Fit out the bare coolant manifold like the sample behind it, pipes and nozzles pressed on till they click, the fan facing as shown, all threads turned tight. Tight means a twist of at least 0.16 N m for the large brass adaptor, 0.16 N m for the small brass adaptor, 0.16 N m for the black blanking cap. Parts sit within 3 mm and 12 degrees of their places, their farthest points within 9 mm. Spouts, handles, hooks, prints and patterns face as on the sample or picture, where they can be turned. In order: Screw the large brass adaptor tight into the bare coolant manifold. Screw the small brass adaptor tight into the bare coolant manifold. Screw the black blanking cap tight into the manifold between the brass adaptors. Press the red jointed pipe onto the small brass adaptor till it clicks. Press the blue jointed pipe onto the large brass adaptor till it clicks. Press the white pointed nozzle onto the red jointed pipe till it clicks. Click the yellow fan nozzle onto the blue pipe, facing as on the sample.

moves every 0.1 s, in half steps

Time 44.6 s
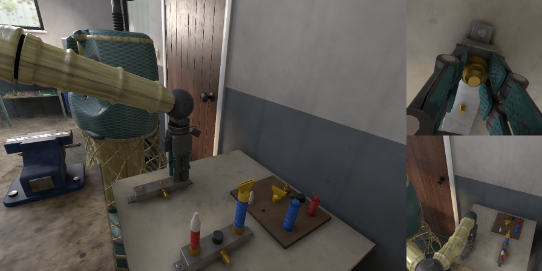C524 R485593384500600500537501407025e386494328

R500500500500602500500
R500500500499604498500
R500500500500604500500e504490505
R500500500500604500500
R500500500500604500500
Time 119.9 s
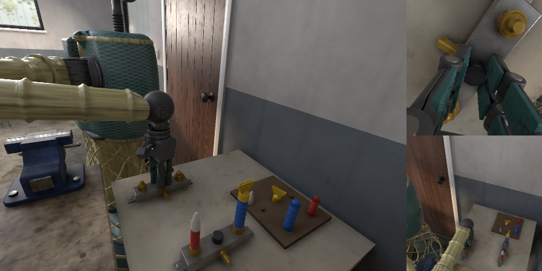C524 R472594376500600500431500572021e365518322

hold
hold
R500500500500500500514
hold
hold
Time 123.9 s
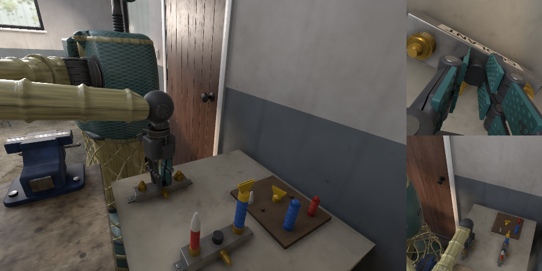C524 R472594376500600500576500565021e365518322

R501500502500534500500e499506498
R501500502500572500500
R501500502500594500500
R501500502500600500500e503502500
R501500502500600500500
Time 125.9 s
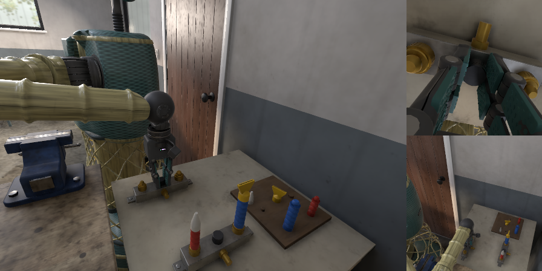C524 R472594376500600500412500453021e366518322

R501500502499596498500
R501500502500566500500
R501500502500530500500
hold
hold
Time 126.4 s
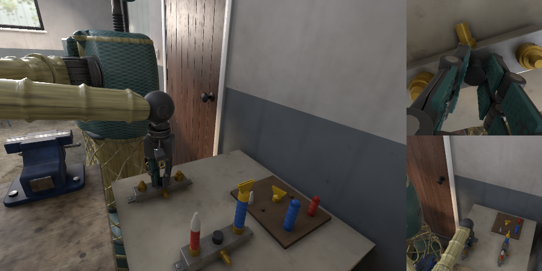C524 R472594376500600500400500508021e366517322

R501500502502522499500
R501500502502538499500
R501500502500528500500
hold
hold
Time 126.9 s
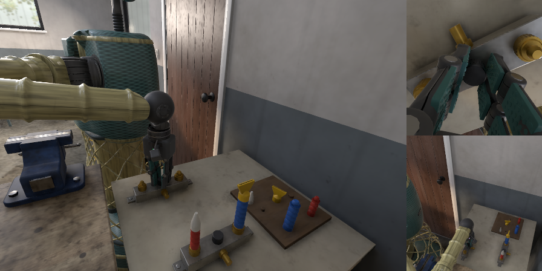C524 R472594376500600500403500524022e366517322

R501500502500506500515
hold
hold
hold
R500496500
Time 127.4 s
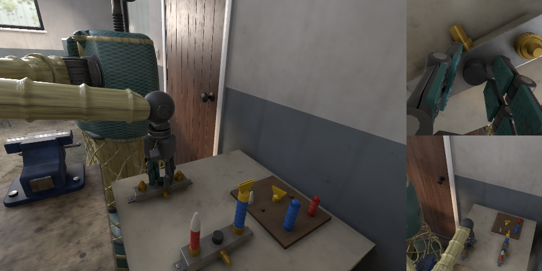C524 R472594376500600500403500526037e366517322

R500478500e492496499
R503456500e493484501
R516444497e507476502
R535442495500498500500e523472502
R565460491497490497500e552480504
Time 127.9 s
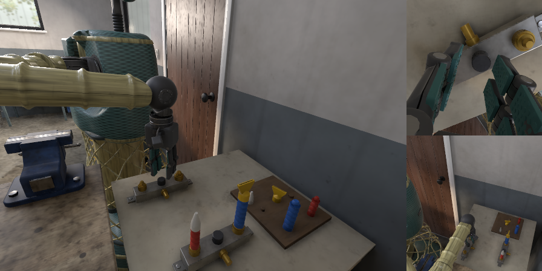C524 R474585376500600500403500526037e368513323

R591476485495480491500e569486505
R603488483493472488500e568496504
R604490482490466485500e566500505
R604490482488460482500e563500508
R604490482485454481500e555500507
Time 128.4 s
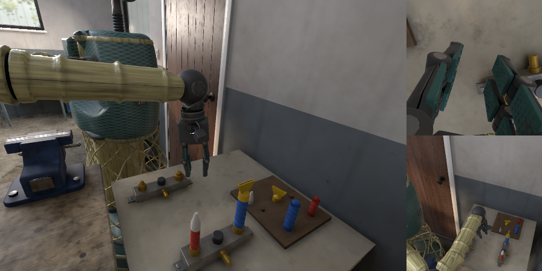C524 R502579371512599495401512498037e386511324

R604492482479452481500e556504508
R604492482478452479500
R604494482476450481500
R603494480473450483500
R604494482470450483500
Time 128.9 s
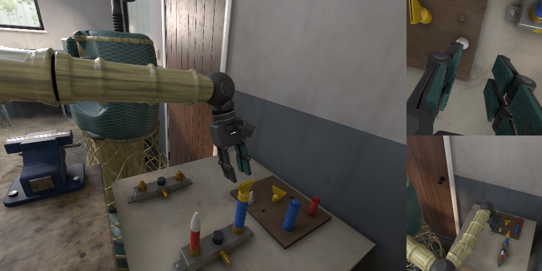C524 R530577365532594485415521451037e402511327

R604494482469452484500
R604496482467456485500e555506517
R604496482469460487500e556510518
R601498482470464489500
R598500481473468489500
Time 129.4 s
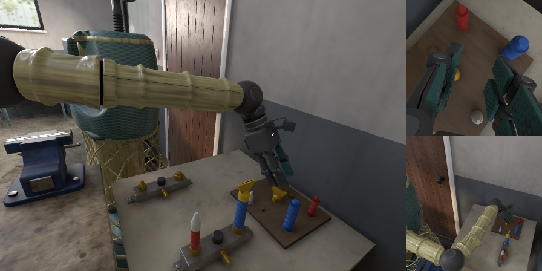C524 R559575360550584477444510418037e418511332

R590504483477474491500
R575506485482482494500
R561512489488488495500
R546518490
R525514492496498498500
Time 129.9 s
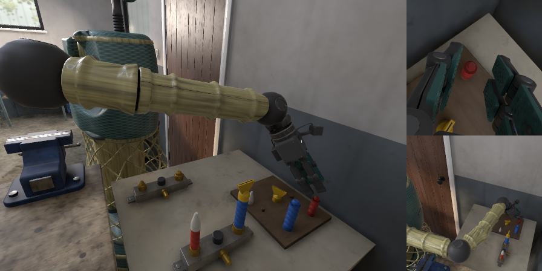C524 R578578356557578474458501409037e431514338

hold
hold
hold
R510526497500500500497
R518550493
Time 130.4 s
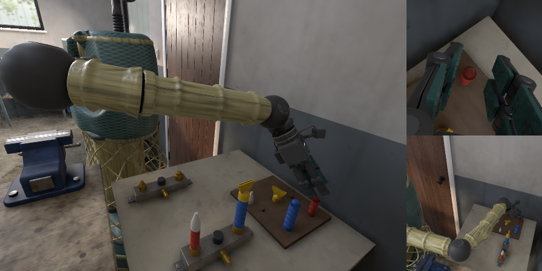C524 R580580355558577473458500409037e433515338

R519560495
R516556494
R510544497e507534502
R506534498
R502518499
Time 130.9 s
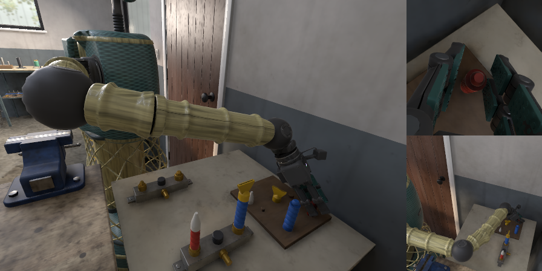C524 R584594353558577473458500409034e436524340

hold
hold
hold
R500500500500500500466
hold
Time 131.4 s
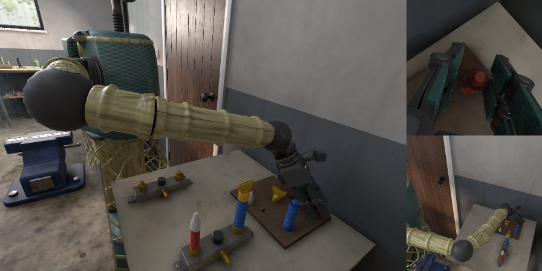C524 R584595353558577473458500409032e437524340

hold
hold
hold
hold
R501498502
R501482502
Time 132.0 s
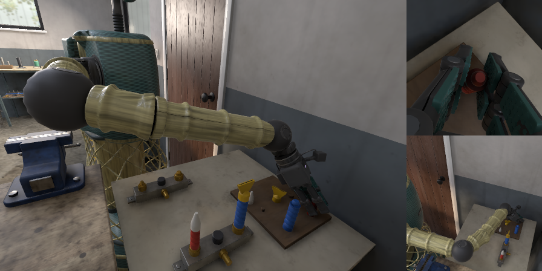C524 R584595354558577473458500409018e437524340

R500462500
R498448501
R494442502
R471450508503502500500
R442458514504506502500
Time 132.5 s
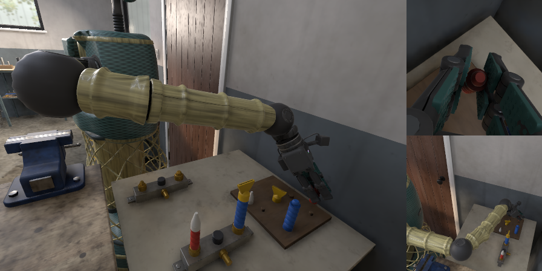C524 R581582354557577473457500410018e433516339

R416474520504514505500
R400488523505522506500
R395496524509528508500e448484478
R393496521510532510500e451484481
R393496518508536509500e456484484
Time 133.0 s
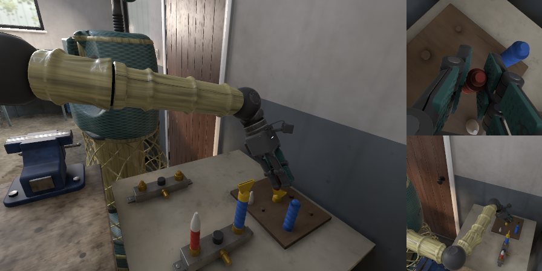C524 R555578360548582467440503420018e418510332

R392496516506540511500e463478489
R392496511506542511500e464480491
R391496506505544509500
R390496502502546506500
R392496501499548506500
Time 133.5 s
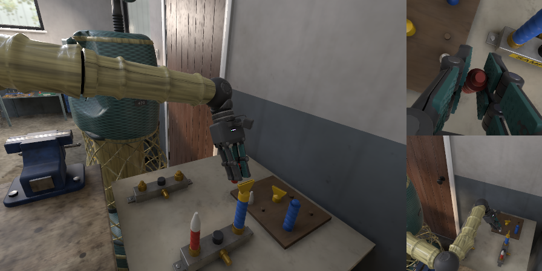C524 R525577363527586456414502450018e407505329

R391496496498548507500
R391496494495546507500
R390498489493546504500e457496489
R390498489491544502500
R390498486490542500500e456476497
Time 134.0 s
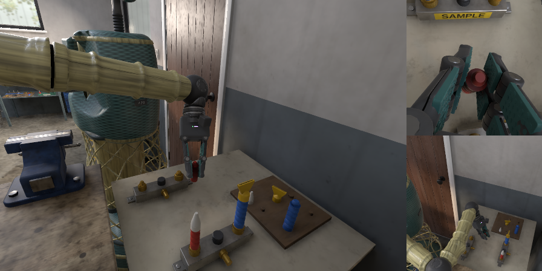C524 R495576361504584445401498489018e395503327

R393498487490538500500e456432510
R395500488490534500500e456428513
R402500488490530500500e454442510
R413506489493524501500e459454510
R426510491494518499500e460474505
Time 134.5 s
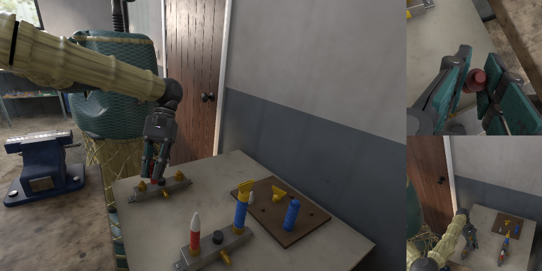C524 R468576358489578439402500518018e382488329

R444514502496510501500e472498497
R461518506e482510494
R480514504
hold
hold
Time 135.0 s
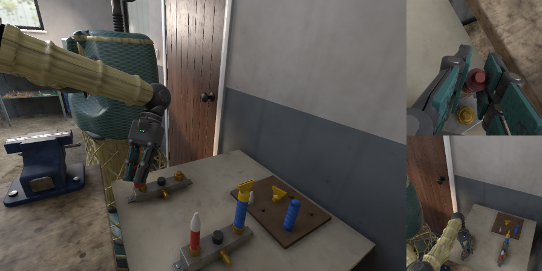C524 R459579358486577438403500523018e377488329

hold
hold
R500500513
R498500525
R497502531
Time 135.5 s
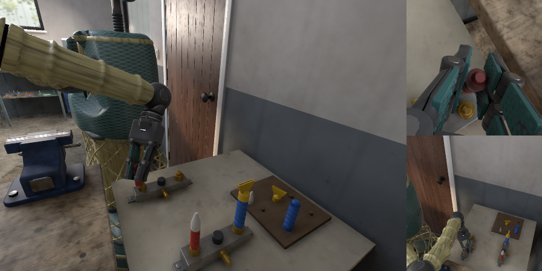C524 R458579361486577438403500522018e379488329

R499504530
R497506528
R498508525
R500510518
R501512507
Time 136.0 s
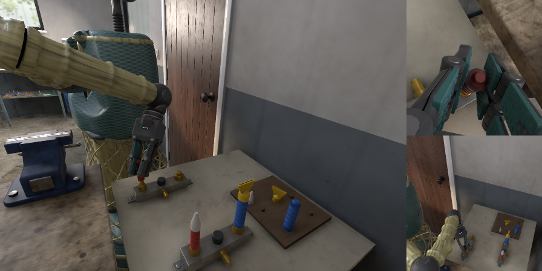C524 R458581368486577438403500522018e385488329

R501516502
R500516500
R498518501
R500520500
R500520500
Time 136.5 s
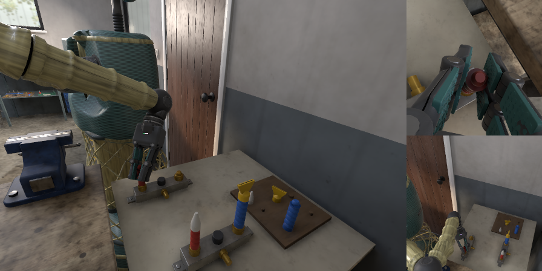C524 R458585368486577438403500523018e387490329

R500524497
R500528497
R499532496
hold
hold
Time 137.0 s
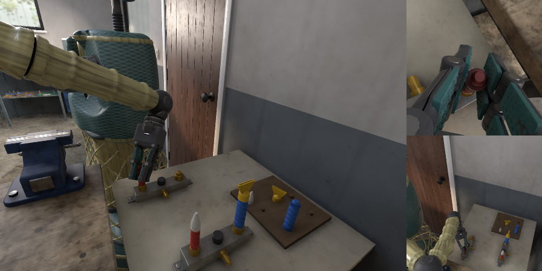C524 R458585368485576437403500523018e388490329

R499516498
R500500500
R500498500
R501496502
hold
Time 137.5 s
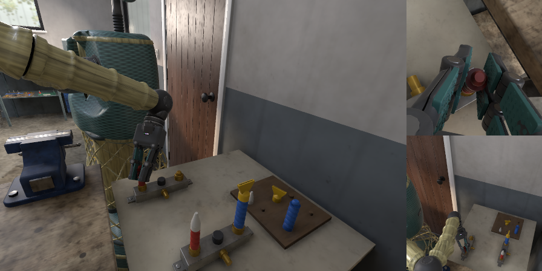C524 R458585368485577438403499523018e387490329

hold
R501496502500500497521
hold
hold
hold
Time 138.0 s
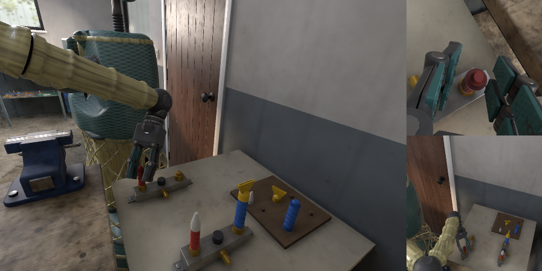C524 R458585368486577438403500523039e386490329

R500490500e496502501
R498468501e484486503
R498444501e478472508
R501424502e473460512
R520426502e493438524
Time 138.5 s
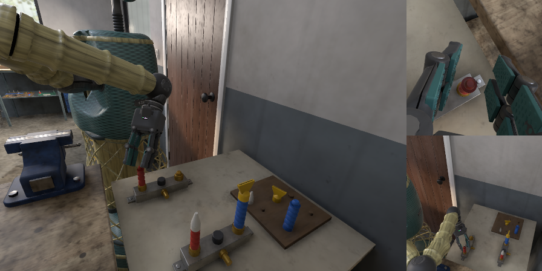C524 R458572368486577438403500522039e382484330

R552446504501496502500e531428534
R583466507504488502500
R600484506510478502500
R602496501511470501500
R604500497510462500500
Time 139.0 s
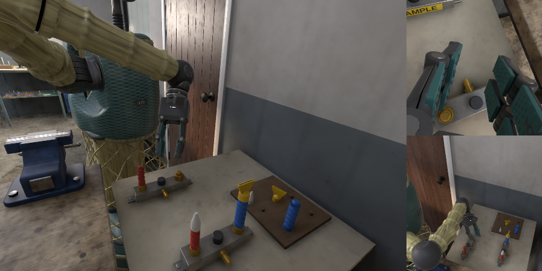C524 R482565368496581442400498504039e393474336

R606500496510456500500
R606500493510454500500
R605502483507450496500e514528491
R603502477505448496500e508532488
R601502474502448496500
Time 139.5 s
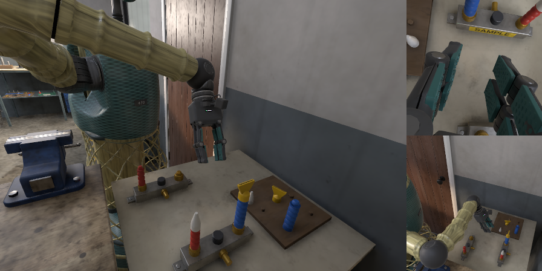C524 R511565364520585452408499460039e399479336

R602500470499446493500
R601502466496448493500
R598504461495450491500
R595506458492454491500
R594506457491460489500
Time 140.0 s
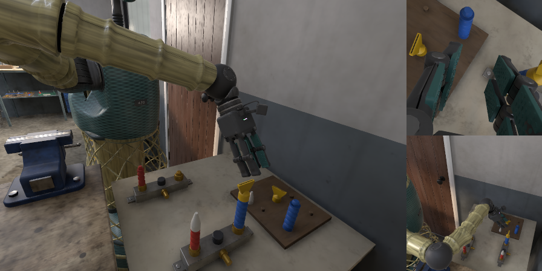C524 R538565354545581463435501424039e403486334

R587510457492466491500
R575514462491472492500e525536495
R561520468494482492500
R545528473496490495500
R529522482
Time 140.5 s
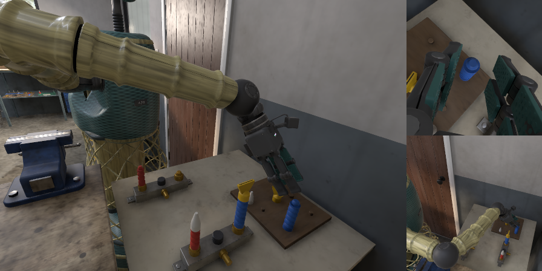C524 R555569345555577468449500414039e411493334

R512512493
hold
hold
hold
R507524496
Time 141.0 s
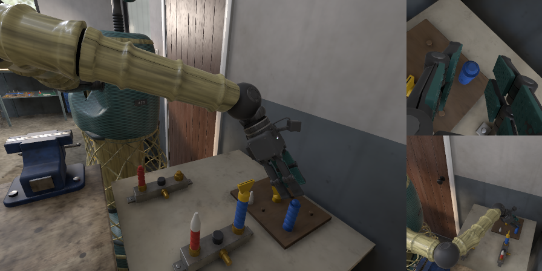C524 R556571344555577468450500414039e412495334

R515546493
R518562490
R518564490
R515558493
R512550495
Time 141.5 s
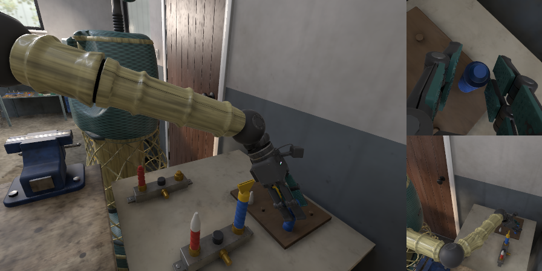C524 R560586342555577468450500414039e418503334

R507538496
R503528497
R502514499
hold
hold
hold
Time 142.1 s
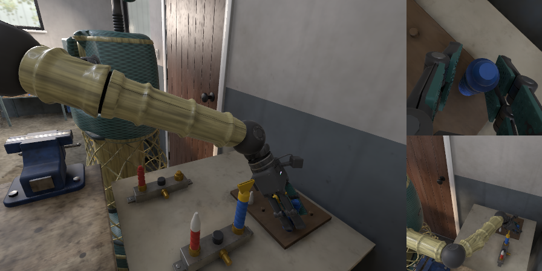C524 R562593341555577468450500414039e420507334

hold
R500500500500498500461
hold
R500500500500500500500
hold
hold
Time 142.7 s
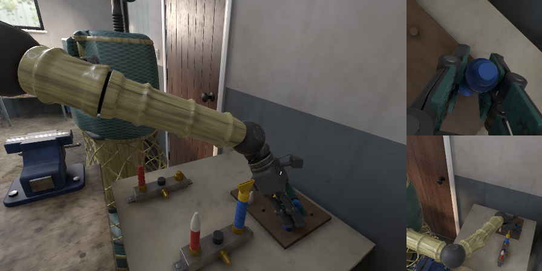C524 R562593341555577468450500413022e420507333

hold
R501496502
R501480502
R498464501
R485460510
R471464521e471480493
